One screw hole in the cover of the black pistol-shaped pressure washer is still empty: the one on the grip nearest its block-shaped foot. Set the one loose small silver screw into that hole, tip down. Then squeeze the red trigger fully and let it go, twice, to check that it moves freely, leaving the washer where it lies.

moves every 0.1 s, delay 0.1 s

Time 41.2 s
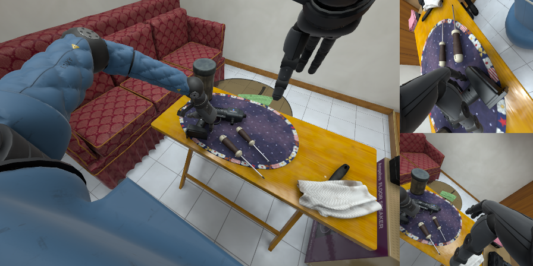C550 R543545324500600500556500583096t517487622i529606624m506607625r482607621e592502256 L501637381470585544413457523071t517513622i529394623m506456575r487459567e436542345

L504498497
L504498497
L504498497
L503498497
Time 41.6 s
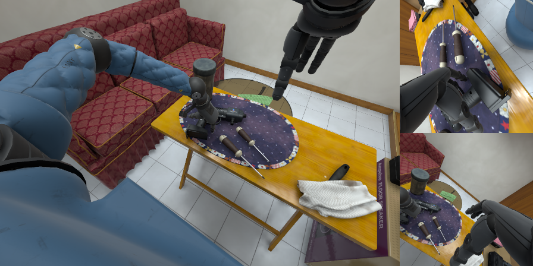C550 R543545324500600500556500583096t517487622i529606624m506607625r482607621e592502256 L503637380470585544413457523071t517513622i529394623m506456575r487459567e437542346

L503499498
L502499498
hold
hold
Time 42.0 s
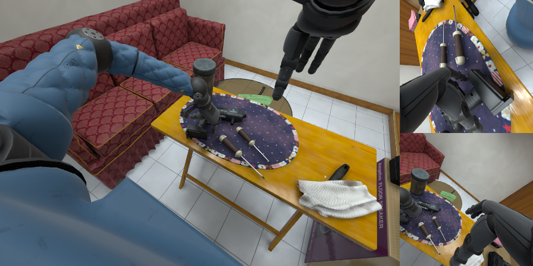C550 R543545324500600500556500583096t517487622i529606624m506607625r482607621e592502256 L504637380470585544413457523071t517513622i529394623m506456575r487459567e438543346

hold
hold
hold
L500498499
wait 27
L499497498
L497497498
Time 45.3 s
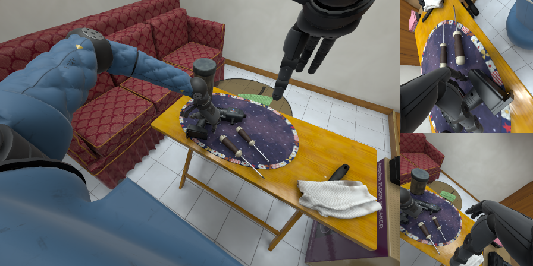C550 R543545324500600500556500583096t517487622i529606624m506607625r482607621e592502256 L503637380470585544413457523071t517513622i529394623m506456575r487459567e437543346

L497498498
L497498497
L499498496e499505500
L500498495e499507500
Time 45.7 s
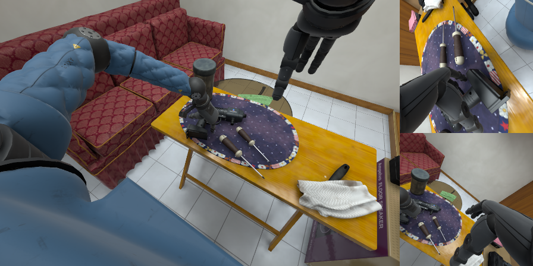C550 R542545324500600500556500583096t517487622i529606624m506607625r482607621e592502256 L503637379470585544413457523071t517513622i529394623m506456575r487459567e436543345

L500499495e500505500
L501498496e501503500
L502498496
L502498495
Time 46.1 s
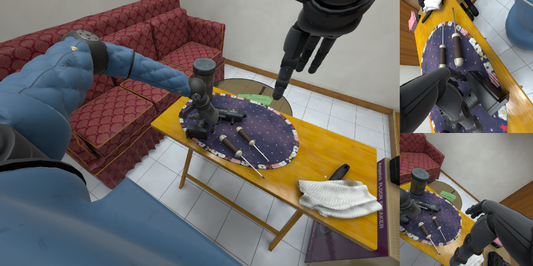C550 R542545324500600500556500583096t517487622i529606624m506607625r482607621e592502256 L503636378470585544413457523071t517513622i529394623m506456575r487459567e435544345

L502499495
L502499496
L502499497
L503498497
